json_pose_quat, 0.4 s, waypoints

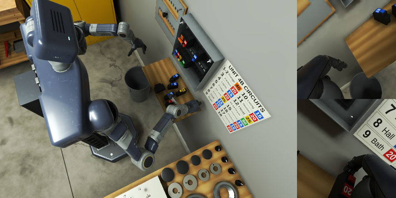R 598 -241 949, 31 -1 -95, 95 -2 31, 70, tips 15 3 124, 24 88 125, 6 88 125, -10 41 62, -22 39 56. L 430 258 1027, -21 0 -98, -98 3 21, 96, tips 15 12 123, 23 -104 125, 6 -106 125, -10 -40 66, -22 -39 59. Base. Camera 141 -443 1989, 20 34 -92, 90 -44 3
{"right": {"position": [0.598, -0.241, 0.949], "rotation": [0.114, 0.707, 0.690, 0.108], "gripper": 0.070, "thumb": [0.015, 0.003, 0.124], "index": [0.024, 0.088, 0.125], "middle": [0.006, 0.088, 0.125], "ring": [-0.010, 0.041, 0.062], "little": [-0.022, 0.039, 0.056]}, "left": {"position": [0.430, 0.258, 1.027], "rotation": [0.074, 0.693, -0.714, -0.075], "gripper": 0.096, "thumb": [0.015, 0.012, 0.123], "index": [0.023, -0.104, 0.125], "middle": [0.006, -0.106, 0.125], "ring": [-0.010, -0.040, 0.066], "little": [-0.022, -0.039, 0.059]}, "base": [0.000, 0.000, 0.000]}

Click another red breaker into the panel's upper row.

{"right": {"position": [0.551, -0.237, 0.983], "rotation": [0.176, 0.646, 0.742, 0.024], "gripper": 0.055, "thumb": [0.016, 0.030, 0.122], "index": [0.023, 0.074, 0.124], "middle": [0.006, 0.076, 0.123], "ring": [-0.010, 0.041, 0.061], "little": [-0.021, 0.039, 0.056]}, "left": {"position": [0.431, 0.258, 1.027], "index": [0.023, -0.106, 0.125], "middle": [0.006, -0.107, 0.125], "little": [-0.021, -0.039, 0.059]}}
